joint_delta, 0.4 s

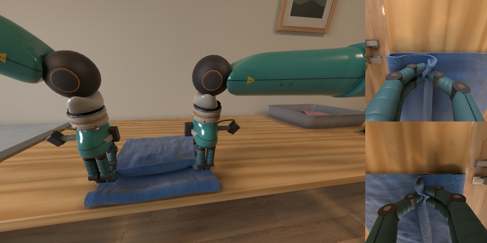R joints 75 45 -66 102 -120 85 72, 500 -107 43, 24 -1 -97, -97 0 -24, 1, tips 0 -13 145, 12 4 146, -12 5 147. L joints 100 51 -101 105 -104 60 81, 494 125 41, 23 0 -97, 97 0 23, 0, tips 0 10 146, 12 -6 147, -12 -7 147. Torso joints 466. Base. Head -9 17. Camera 200 -14 261, 94 -14 -30, -15 -99 0

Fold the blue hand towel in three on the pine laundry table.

R499498499496497497499499t500510496i500493497m500491496 L507497487500497489507500t500488495i500510496m500511495 E500500
